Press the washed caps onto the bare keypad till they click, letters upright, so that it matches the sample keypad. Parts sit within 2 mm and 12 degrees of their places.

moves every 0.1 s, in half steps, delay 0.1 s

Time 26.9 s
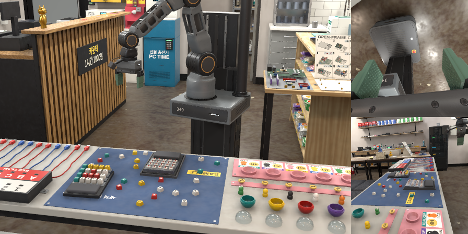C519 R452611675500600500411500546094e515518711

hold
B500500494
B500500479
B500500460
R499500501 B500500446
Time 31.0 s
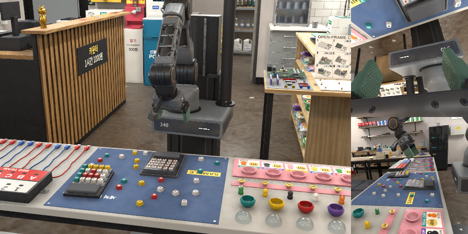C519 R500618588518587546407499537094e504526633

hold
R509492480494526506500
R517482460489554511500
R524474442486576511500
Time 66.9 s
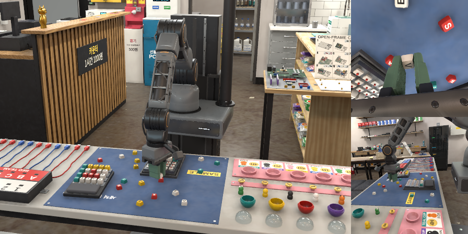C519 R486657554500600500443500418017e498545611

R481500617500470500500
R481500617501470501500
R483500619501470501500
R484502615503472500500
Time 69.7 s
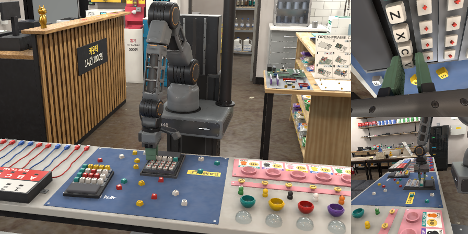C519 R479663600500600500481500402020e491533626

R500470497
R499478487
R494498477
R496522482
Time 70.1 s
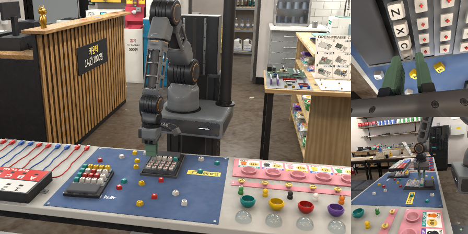C519 R479659599500600500481500402020e493531628

R499534493
R500530500
hold
hold
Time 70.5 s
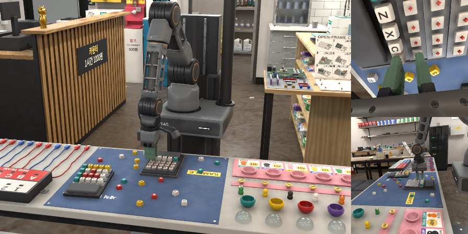C519 R478661596500600500481500402020e492533626

R500496500
R500468506499500501506
R493462530499502501500
R483478559499504501500
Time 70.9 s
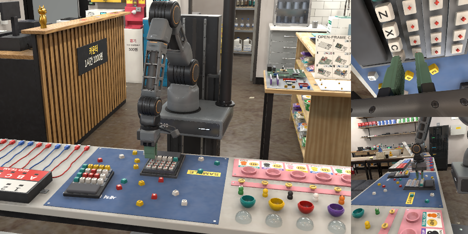C519 R479658596500600501481501402020e493531628

R476494581500506500500
R473500592501508499500
R476512586
R480524568503504500500
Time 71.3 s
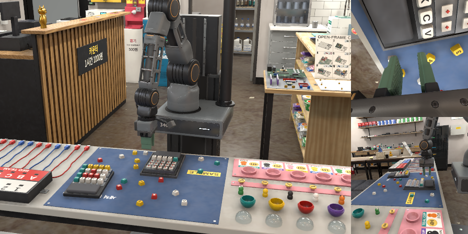C519 R474655612501600501477501403026e490526637

R489520537
hold
R500500500
R501500499500500500500
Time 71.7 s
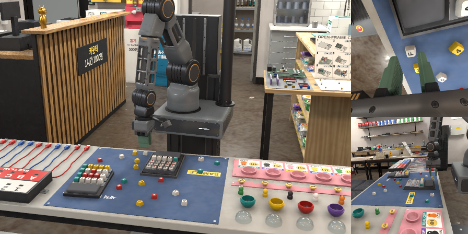C519 R472659621501600502475502403026e486527638

R500500500
hold
R500504500
R499524499
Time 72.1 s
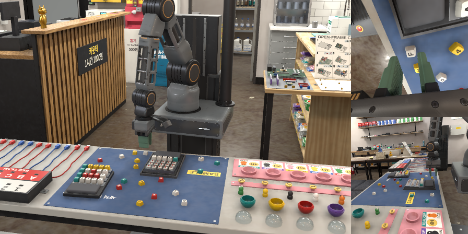C519 R472659621501600502475502403026e486527638

R500544497501498499500
R501544499
R500530500
R500518500
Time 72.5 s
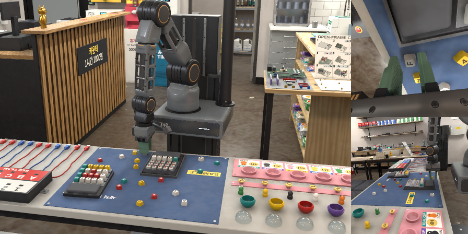C519 R472666620502600502476503403026e481533632

R500512500500500500487
hold
hold
hold
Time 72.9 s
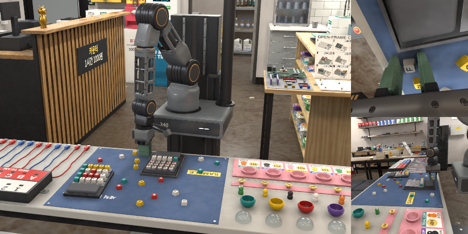C519 R472668620501600502476502403022e480534630

R503498506
R503468506
R500438500500506500500
R503434492500528500500
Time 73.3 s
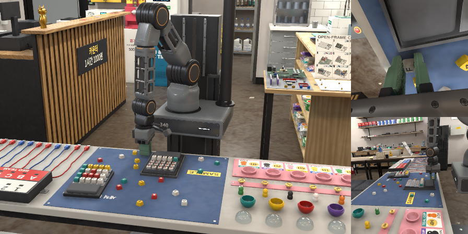C519 R472666620502600502476503403017e482533632

R507454482501556501500
R509476472501582501500
R509492469500596503500
R509500469499602501500
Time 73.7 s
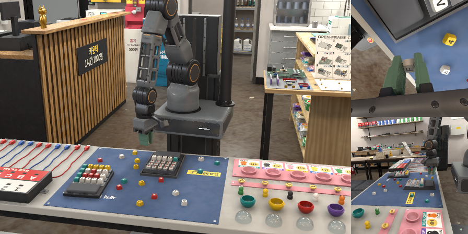C519 R473655617501600502443502418017e489526639

R510500467499604501500
R510500467500604500500
R509500466500604500500
R510502467500604500500
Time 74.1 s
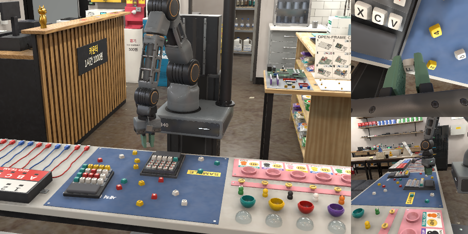C519 R475655610501600501403501477017e491527637

R510500467500604503500
R510500467500606503500
R510500467500604500500
R510500467499604499500
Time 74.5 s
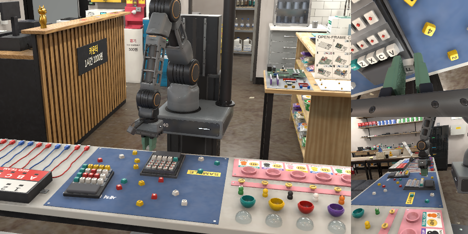C519 R477655604500600501413499549017e492528633

R510500467499604501500
R510500467499604501500
R510500467500600500500
R507502473499588499500
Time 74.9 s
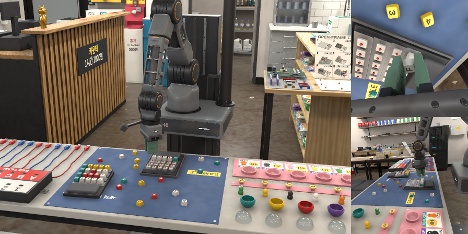C519 R479655597500600501469499595017e494529630

R507504479497570500500
R503502489499540501500
hold
R500500500
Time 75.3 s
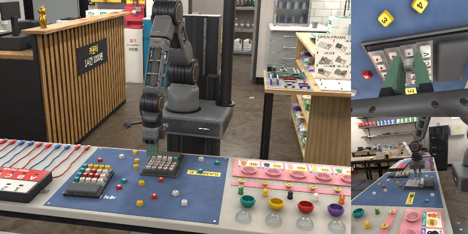C519 R480656592500600500519500598017e495530628

hold
R500502500
R500516500
R500532500
R501532499
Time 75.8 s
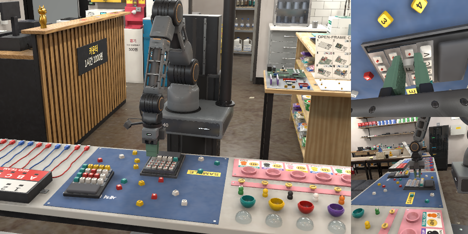C519 R480657592500600500519500598017e494531627

R501520499
hold
hold
hold
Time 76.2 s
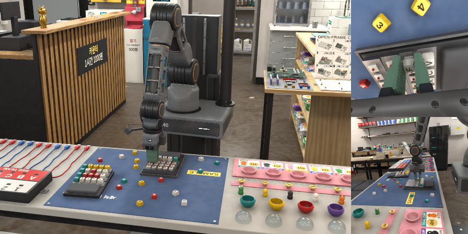C519 R480662592500600500519500598017e493534624

R499500501500500500510
R500500500500500500503
R500500500
hold
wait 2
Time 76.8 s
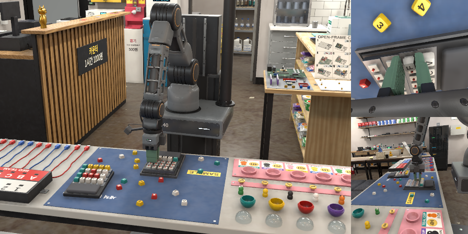C519 R480662592500600500519500598020e493534624

hold
R499486499
R499474496
R496480487
R496498479
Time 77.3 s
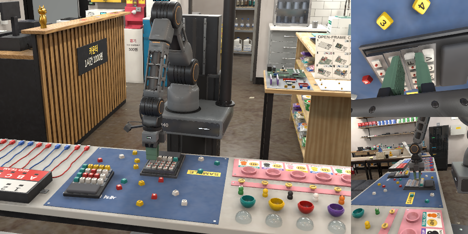C519 R480658592500600500519500598020e494533626

R497522483
R499534493
R500530500
hold
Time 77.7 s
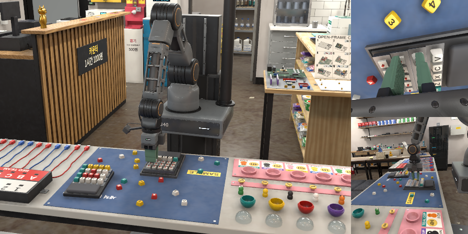C519 R480660589500600500519500598021e493534623

hold
R500496500
R496468501499498499505
R469466508497486500500
